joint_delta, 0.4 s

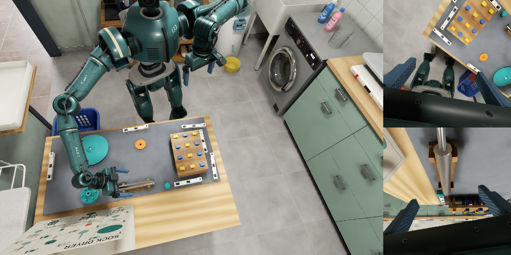R joints 68 65 -92 51 -35 67 68, 513 -459 94, 29 64 -71, -95 28 -14, 110. L joints 132 6 -100 74 131 -98 67, 416 -21 463, 0 0 -100, 0 -100 0, 110. Torso joints 480. Base. Camera 837 -418 1070, -35 34 -87, 59 80 7

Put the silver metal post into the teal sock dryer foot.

R523467449482499475605500 B500500500
